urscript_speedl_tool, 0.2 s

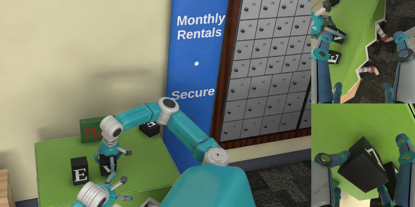R -157 1074 1271, -11 96 24, -93 -2 -36, 62, tips 0 -38 123, 76 0 122, 0 37 123, -76 0 122. L -118 998 993, 17 67 72, 97 0 -23, 126, tips 0 73 123, 73 0 123, 0 -73 123, -73 0 123. Camera 1769, 2 53 85, 100 -4 0

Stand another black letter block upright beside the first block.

speedl(in_tool([-0.001, 0.001, 0.002, 0.00, 0.00, 0.00]), a=5) # right
rq_move(159) # right
set_thumb([0.000, 0.000, 0.000]) # right
set_index([0.000, 0.000, 0.000]) # right
set_middle([0.000, 0.000, 0.000]) # right
set_ring([0.000, 0.000, 0.000]) # right
speedl(in_tool([0.000, 0.000, 0.000, 0.00, 0.00, 0.00]), a=5) # left
rq_move(0) # left
set_thumb([0.000, 0.000, 0.000]) # left
set_index([0.000, 0.000, 0.000]) # left
set_middle([0.000, 0.000, 0.000]) # left
set_ring([0.000, 0.000, 0.000]) # left
